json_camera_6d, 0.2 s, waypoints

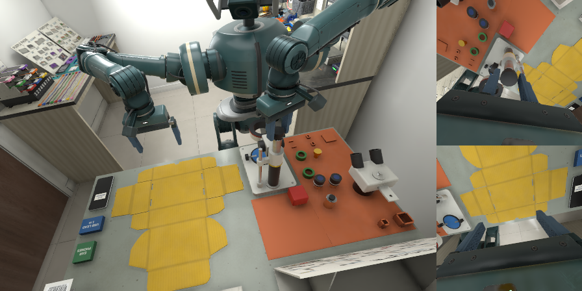R -178 -4 618, 14 67 73, -98 21 0, 110. L 161 -37 550, 13 68 73, -87 43 -24, 39. Base. Camera 667, -14 -67 -73
{"right": {"position": [-0.178, -0.004, 0.618], "rotation": [0.151, 0.709, -0.688, -0.979, 0.205, -0.004], "gripper": 0.110}, "left": {"position": [0.161, -0.037, 0.550], "rotation": [0.473, 0.599, -0.646, -0.871, 0.430, -0.238], "gripper": 0.039}, "base": [0.000, 0.000, 0.000]}

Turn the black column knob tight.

{"right": {"position": [-0.178, -0.004, 0.618], "rotation": [0.151, 0.709, -0.689, -0.979, 0.205, -0.004], "gripper": 0.110}, "left": {"position": [0.161, -0.036, 0.550], "rotation": [0.831, 0.320, -0.455, -0.539, 0.664, -0.519], "gripper": 0.039}, "base": [-0.001, 0.000, 0.000]}
